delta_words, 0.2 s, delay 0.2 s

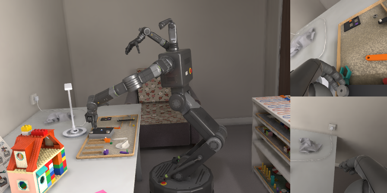R -123 218 2477, -12 91 -40, -96 0 29, 96, tips 15 -12 123, 21 106 124, 4 106 125, -13 107 122, -28 104 102. L -385 639 1814, 0 100 0, 37 0 -93, 18, tips 14 -31 125, 24 -65 127, 6 -63 126, -10 -42 56, -22 -42 51. Base. Camera 696, -2 24 97, 100 7 0

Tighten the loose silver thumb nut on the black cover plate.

R right 0 tipaway 0 L right 3 ccw 16 open 8t500505500i500496500m500496500r500501500l501500500
